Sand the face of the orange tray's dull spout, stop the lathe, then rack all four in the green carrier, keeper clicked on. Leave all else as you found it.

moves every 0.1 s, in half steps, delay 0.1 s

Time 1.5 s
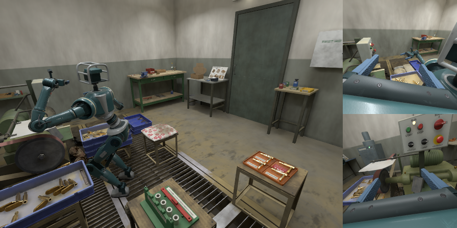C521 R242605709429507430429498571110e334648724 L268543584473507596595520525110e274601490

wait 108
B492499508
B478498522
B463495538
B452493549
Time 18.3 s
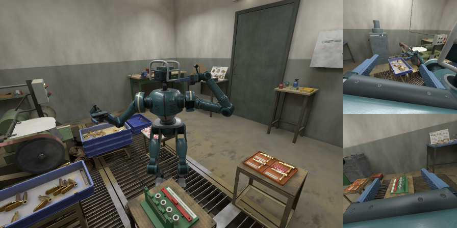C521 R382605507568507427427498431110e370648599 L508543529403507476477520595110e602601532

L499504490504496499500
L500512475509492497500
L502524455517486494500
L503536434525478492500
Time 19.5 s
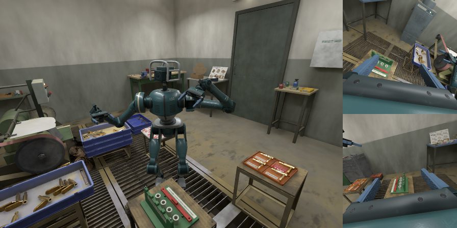C521 R382605507568507427427498431110e370648599 L524580483441554440422478558110e609597543

L627632431541430484500e517496532
L635630451537432484500e517496532
L638622471532434483500e514498531
Re498500501 L633608488528438482500e512496530
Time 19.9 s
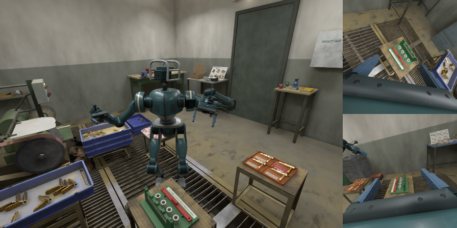C521 R382605507568507427427498431110e370648599 L551608469479577440402479506110e613597551

L623594503523444482500e510498524
L611580512520452483500e510502524
L592566516516462486500e508500518
L571548517511470490500e507500515
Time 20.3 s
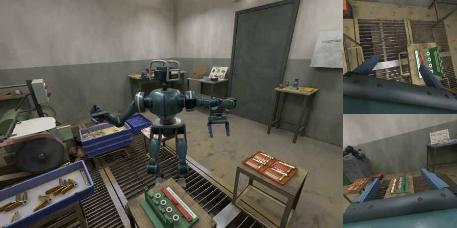C521 R382605507568507427427498431110e370648599 L576628470511587452406493466110e615596556

L547530514508478493500e506500511
L526516508504488494500
hold
hold
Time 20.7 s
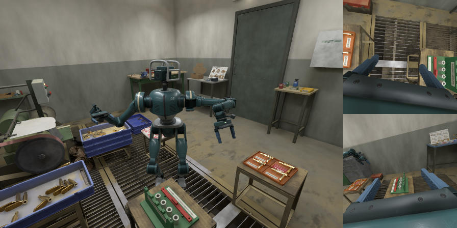C521 R382605507568507427427498431110e370648599 L585633472522588458411500454110e615596557

hold
hold
hold
hold
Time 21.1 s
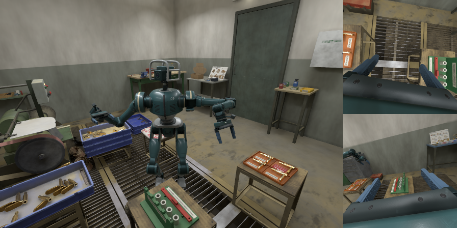C521 R382605507568507427427498431110e370648599 L585633473522588458411500454110e615597557

hold
hold
hold
hold
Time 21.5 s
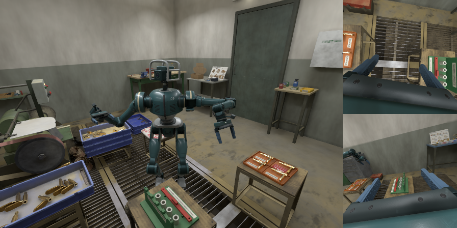C521 R382605507568507427427498431110e370648599 L585633472522588458411500454110e615597557

hold
hold
hold
hold
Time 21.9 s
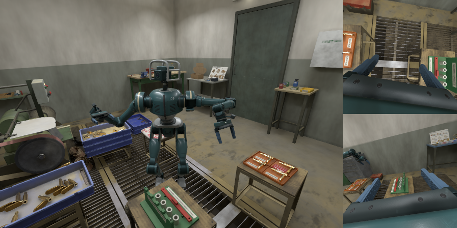C521 R382605507568507427427498431110e370648599 L585633472522588458411500454110e615597557

hold
hold
hold
hold
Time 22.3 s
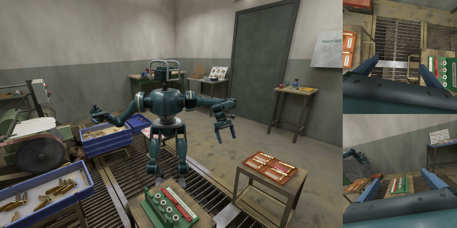C521 R382605507568507427427498431110e370648599 L585633472522588458411500454110e615597557

hold
hold
hold
hold
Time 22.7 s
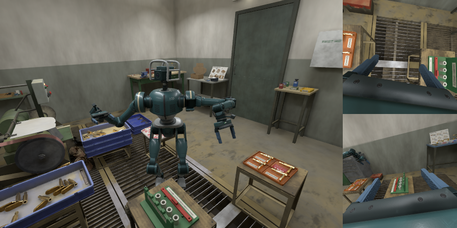C521 R382605507568507427427498431110e370648599 L585633472522588458411500454110e615597557

hold
hold
hold
hold
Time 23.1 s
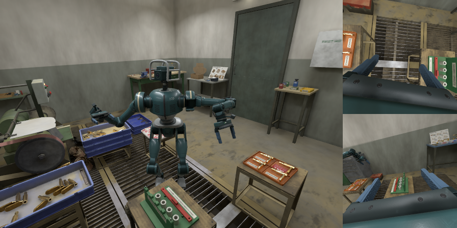C521 R382605507568507427427498431110e370648599 L585633472522588458411500454110e615597557

hold
hold
hold
hold
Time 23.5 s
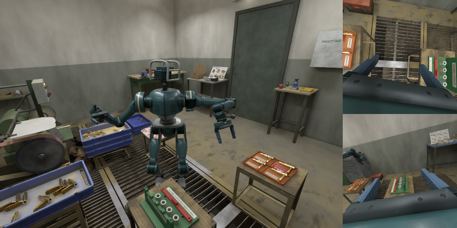C521 R382605507568507427427498431110e370648599 L585633472522588458411500454110e615597557

hold
hold
hold
hold
